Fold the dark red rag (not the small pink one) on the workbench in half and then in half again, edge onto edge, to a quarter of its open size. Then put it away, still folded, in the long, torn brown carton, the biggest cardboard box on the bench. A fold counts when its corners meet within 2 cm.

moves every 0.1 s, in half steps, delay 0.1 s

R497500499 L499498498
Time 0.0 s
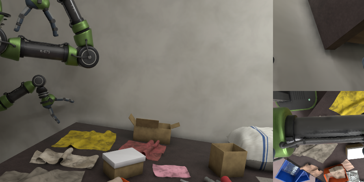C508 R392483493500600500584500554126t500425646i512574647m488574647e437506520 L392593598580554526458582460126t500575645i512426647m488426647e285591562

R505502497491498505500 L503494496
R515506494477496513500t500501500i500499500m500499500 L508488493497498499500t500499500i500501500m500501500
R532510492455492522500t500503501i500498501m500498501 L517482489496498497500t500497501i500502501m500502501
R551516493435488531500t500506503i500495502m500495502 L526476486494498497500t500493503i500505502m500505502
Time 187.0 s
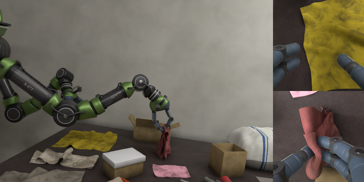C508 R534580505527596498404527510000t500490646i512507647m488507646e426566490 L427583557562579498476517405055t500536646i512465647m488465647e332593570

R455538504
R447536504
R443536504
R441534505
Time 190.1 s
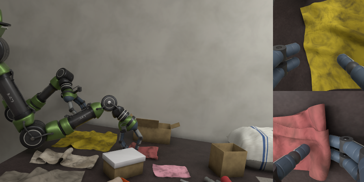C508 R500607509525597498404525510024t500479646i512520647m488520647e394591486 L427583557562579498476517405055t500536646i512465647m488465647e332593570

R470480503501500511500t500493500i500507500m500507500
R467476502501500513500t500494500i500507500m500507500
R471464502500500516500
R480450502496500518500
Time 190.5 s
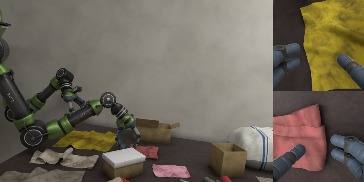C508 R495604509519598499402519511039t500471646i512527647m488527647e394591487 L427583557562579498476517405055t500536646i512465647m488465647e332593570

R494436501493500520500
R508428498491502521500
R529426491487504523500
R556426481481508524500
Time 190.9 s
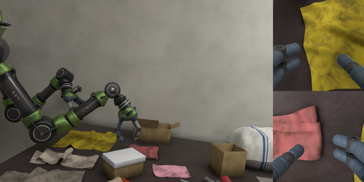C508 R495594509508600495401508511043t500470646i512529647m488529647e402587489 L427583557562579498476517405055t500536646i512465647m488465647e332593570

R580426475475510525500
R593426470472510524500
R580438475477508520500
R548460483
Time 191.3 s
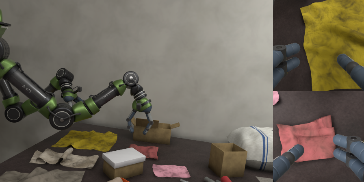C508 R507583504492598482401495516043t500470646i512529647m488529647e420571494 L427583557562579498476517405055t500536646i512465647m488465647e332593570

hold
R501492497498500501500
hold
R498498501
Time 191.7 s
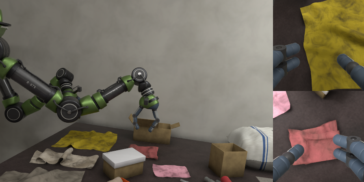C508 R511579502488597478402492517043t500470646i512529647m488529647e427563495 L427583557562579498476517405055t500536646i512465647m488465647e332593570

hold
R502500499502500499500t500497500i500503500m500503500
R514510488513500495500
R529522475526502493500t500497500i500503500
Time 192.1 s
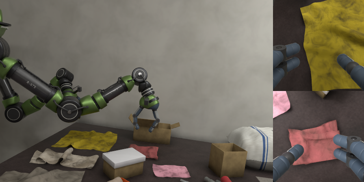C508 R512579502488597479402491517045t500469646i512530647m488530647e427563495 L427583557562579498476517405055t500536646i512465647m488465647e332593570

R540530464536502491500t500495500i500505500m500504500
R544534460543504490500t500496500i500503500
R543534458543504490500t500494500i500506500m500506500
R541536459542504489500t500497500i500503500m500504500
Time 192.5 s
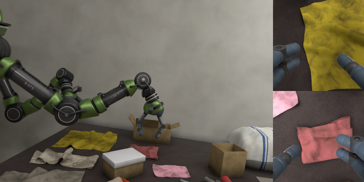C508 R519585497493600499402493517053t500464646i512534647m488534647e428564488 L427583557562579498476517405055t500536646i512465647m488465647e332593570

R538538461542502489500t500495500i500506500m500506500
R533544464543502490500i500504500m500504500
R525550463545502494500t500496500i500505500m500504500
R521554463544504497500t500496500m500504500
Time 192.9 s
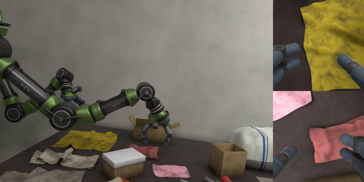C508 R525592491499597523402495517063t500459646i512540647m488540647e428566478 L427583557562579498476517405055t500536646i512465647m488465647e332593570

R516558464544504497500i500503500
R511556466540504498500
R505540477529502498500
hold
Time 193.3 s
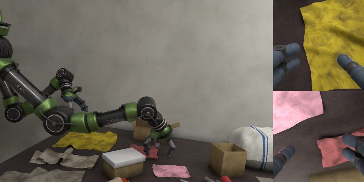C508 R528602485501589546402492517070t500456646i512543647m488543647e426568470 L427583557562579498476517405055t500536646i512465647m488465647e332593570

hold
R498498501502500499500
hold
hold
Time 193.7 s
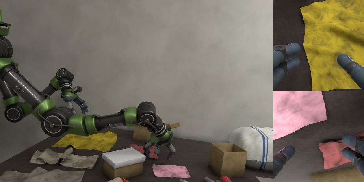C508 R528603485502587549402492517070t500456646i512543647m488543647e425569468 L427583557562579498476517405055t500536646i512465647m488465647e332593570

hold
R489474517487498501500t500502500i500499500m500499500
R479454537470496500500t500508499i500494499m500494499
R469438556460496502500t500505500i500495500m500495500
R461442562455496502500t500505500i500495500m500495500
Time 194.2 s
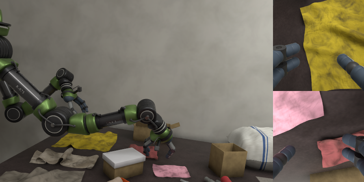C508 R527601487501590544402493517067t500458646i512542647m488542647e425569470 L427583557562579498476517405055t500536646i512465647m488465647e332593570

R446458568457496501500t500505500i500495500m500495500
R432478572456494499500t500505500i500491500m500491500
R421500576456494499500t500505500i500495500m500495500
R418516575458496498500t500505500i500495500m500495500
